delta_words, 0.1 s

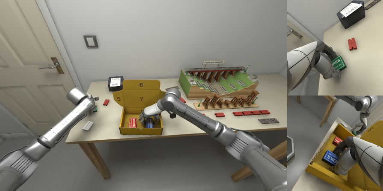R 37 607 431, 0 100 0, -100 0 2, 52, tips 13 17 134, 25 84 136, 6 85 135, -11 85 131. L -350 610 559, 0 100 0, 29 0 -96, 45, tips 13 -20 134, 25 -80 136, 7 -81 135, -11 -81 132. Base. Camera 1479, 0 66 75, 100 0 0

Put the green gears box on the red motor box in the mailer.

R left 1 up 1 open 1t500500500i500500500m500500500r500499500 L left 1 up 3 close 15t501485498i499508499m500505499r500502499 B500500500
